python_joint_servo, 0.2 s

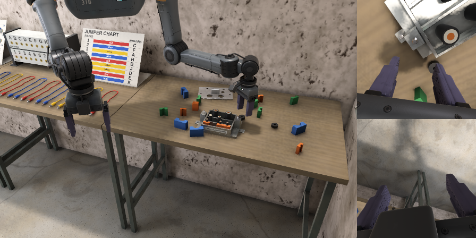R joints 31 -11 -12 81 -7 -114 22, 565 -80 259, 0 0 -100, 0 -100 0, 94. L joints -2 2 41 96 26 -97 37, 300 537 84, 0 -1 -100, -97 -23 0, 55. Torso joints 711. Base. Camera 1351 55 775, -83 14 -55, 19 98 -3
right.servo_j([0.534, -0.185, -0.211, 1.419, -0.119, -1.982, 0.385])
right.gripper.move(0.094)
left.servo_j([-0.028, 0.039, 0.716, 1.673, 0.448, -1.694, 0.643])
left.gripper.move(0.055)
torso.move(0.711)
base.move(0.000, 0.000, 0.000)

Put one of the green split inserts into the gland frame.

left.servo_j([0.002, 0.050, 0.860, 1.637, 0.290, -1.678, 0.368])
